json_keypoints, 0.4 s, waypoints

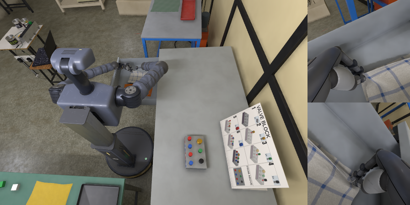R 649 -233 744, -3 -23 -97, 100 -9 -1, 0, tips 13 41 124, 23 44 124, 8 50 127, -10 43 56, -22 42 51. L 669 -6 746, -4 -39 -92, -100 9 1, 0, tips 16 -43 124, 23 -50 126, 8 -48 125, -10 -43 56, -22 -42 51. Base. Camera -394 -473 1919, 51 14 -85, 11 -99 -10
{"right": {"points": [652.9, -205.8, 861.2, 639.3, -232.1, 744.5, 659.2, -233.9, 744.2], "thumb": [12.8, 41.0, 124.3], "index": [23.4, 44.5, 123.7], "middle": [8.5, 50.0, 126.6], "ring": [-9.9, 42.6, 56.1], "little": [-21.8, 41.9, 50.8]}, "left": {"points": [673.6, 40.5, 856.9, 658.8, -5.3, 746.5, 678.7, -7.1, 746.4], "thumb": [16.2, -42.8, 124.2], "index": [22.8, -50.5, 125.8], "middle": [7.7, -47.8, 125.2], "ring": [-10.0, -43.2, 55.8], "little": [-21.8, -41.6, 50.7]}, "base": [0.0, 0.0, 0.000]}

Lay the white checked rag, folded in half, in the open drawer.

{"right": {"points": [652.8, -207.2, 860.0, 640.0, -233.6, 743.2, 659.9, -235.3, 743.1], "thumb": [17.6, 63.6, 114.8], "index": [19.6, 36.7, 120.2], "middle": [4.5, 37.1, 119.3], "ring": [-10.2, 42.1, 56.5], "little": [-21.4, 41.6, 50.9]}, "left": {"points": [675.2, 42.3, 854.5, 661.1, -3.4, 743.9, 681.0, -5.1, 743.9], "thumb": [18.0, -64.6, 114.4], "index": [20.8, -39.0, 121.5], "middle": [4.7, -37.5, 119.2], "ring": [-10.1, -43.5, 55.7], "little": [-21.4, -41.6, 50.7]}, "base": [-0.3, 0.0, 0.000]}
